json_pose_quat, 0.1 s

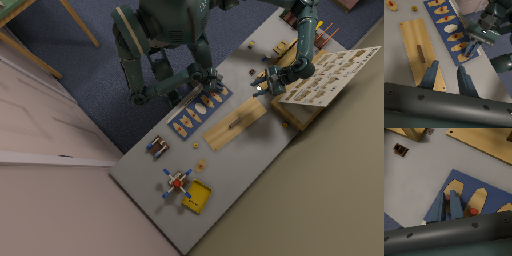R 323 69 764, 37 53 -76, 82 -58 0, 10. L 451 138 932, -24 -59 -77, -93 37 0, 38. Base. Camera 614 -261 1827, -17 9 -98, 50 87 -1
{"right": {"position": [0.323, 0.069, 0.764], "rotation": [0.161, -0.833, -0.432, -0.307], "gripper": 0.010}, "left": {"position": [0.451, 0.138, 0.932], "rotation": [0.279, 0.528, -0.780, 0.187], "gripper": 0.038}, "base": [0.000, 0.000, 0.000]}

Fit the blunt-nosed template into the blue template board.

{"right": {"position": [0.324, 0.069, 0.764], "gripper": 0.020}}
